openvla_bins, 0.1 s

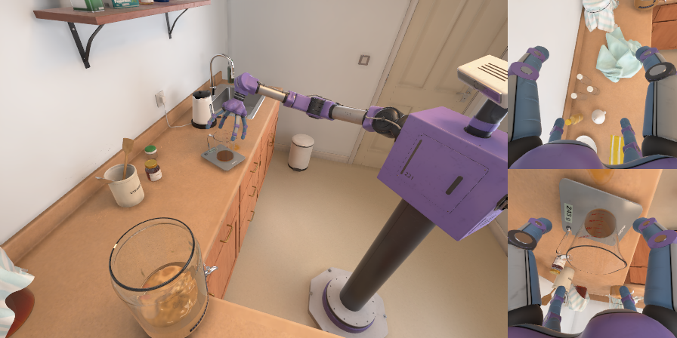R -149 -203 1261, -37 88 28, 42 43 -80, 190, tips 0 -104 179, 105 0 179, 0 105 179, -105 0 179. L 621 313 70, -68 65 35, -45 -74 50, 195, tips 0 110 179, 110 0 179, 0 -110 179, -110 0 179. Camera 1750, 5 -77 -64

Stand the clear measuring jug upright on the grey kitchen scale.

133 115 125 128 129 126 247 128 128 128 128 128 128 128 128 128 128 128 128 128 128 128 128 128 128 255 128 128 128 128 128 128 128 128 128 128 128 128
